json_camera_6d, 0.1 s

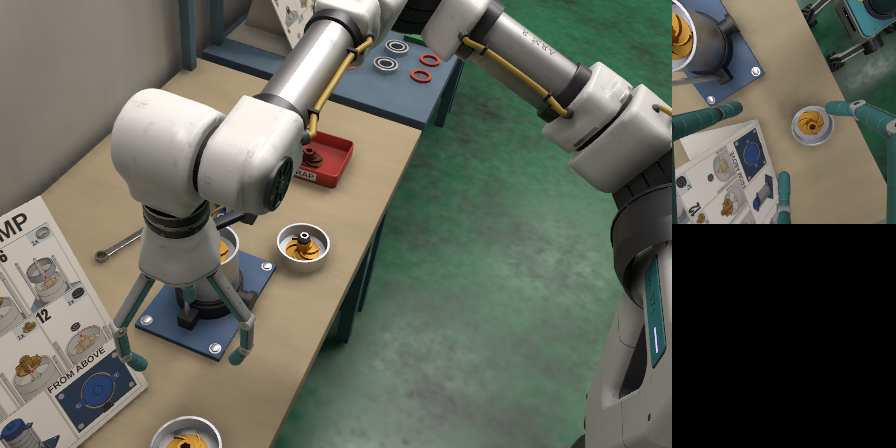R -173 132 720, -12 69 72, 14 73 -67, 106, tips 0 -59 199, 51 30 200, -51 30 200. Base. Camera 1573, 12 -69 -71
{"arm": {"position": [-0.173, 0.132, 0.720], "rotation": [0.982, -0.022, 0.186, 0.144, 0.728, -0.670], "gripper": 0.106, "thumb": [0.000, -0.059, 0.199], "index": [0.051, 0.030, 0.200], "middle": [-0.051, 0.030, 0.200]}, "base": [0.000, 0.000, 0.000]}

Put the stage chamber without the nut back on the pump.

{"arm": {"position": [-0.179, 0.207, 0.729], "rotation": [0.981, -0.024, 0.193, 0.151, 0.722, -0.676], "gripper": 0.106, "thumb": [0.000, -0.060, 0.199], "index": [0.051, 0.030, 0.200], "middle": [-0.051, 0.030, 0.200]}, "base": [0.000, 0.000, 0.000]}
